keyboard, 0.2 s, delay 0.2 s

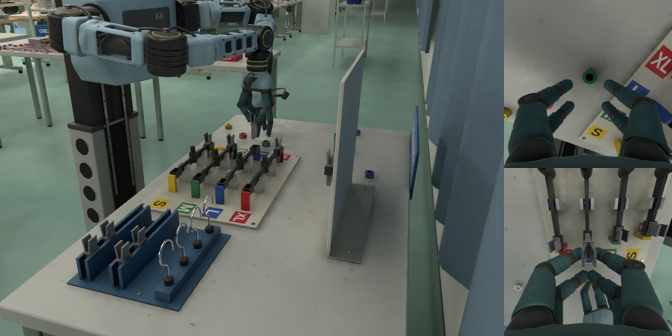R 13 379 1236, -1 100 -2, -95 0 32, 9, tips 19 -11 130, 19 13 131, -19 6 128, -19 -6 128. L 31 470 1382, 0 100 1, 20 1 -98, 42, tips 19 29 131, 19 -29 131, -19 -29 131, -19 29 131. Base. Camera 523, 0 40 92, 100 0 0

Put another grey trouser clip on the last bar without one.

R> f2 x9 index 0 -1 -1 middle 0 -1 0
